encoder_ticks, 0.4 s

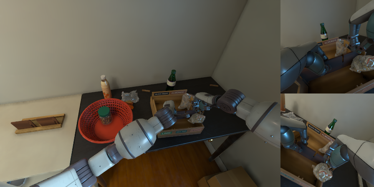R joints 65 55 -71 103 46 -45 35, 710 -218 902, 6 6 -100, 93 36 8, 0, tips 21 50 152, 30 65 154, 6 63 154. L joints 33 12 -45 102 -8 -67 73, 682 -90 851, 24 -36 -90, -95 -27 -15, 1, tips 24 -47 152, 28 -69 155, 6 -67 155. Torso joints 545. Base. Head 12 44. Camera 139 17 1528, 70 15 -69, 21 -98 0
2784,2674,1243,3222,2572,1533,2447,0,21,50,152,30,65,154,6,63,154,2428,2189,1539,3203,1957,1281,2875,1,24,-47,152,28,-69,155,6,-67,155,545,0,0,2048,2185,2548

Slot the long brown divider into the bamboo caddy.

2803,2672,1225,3187,2664,1580,2327,0,22,52,152,30,62,154,6,63,154,2427,2189,1538,3201,1957,1282,2876,5,24,-44,152,28,-71,155,6,-70,155,545,0,0,2048,2184,2548
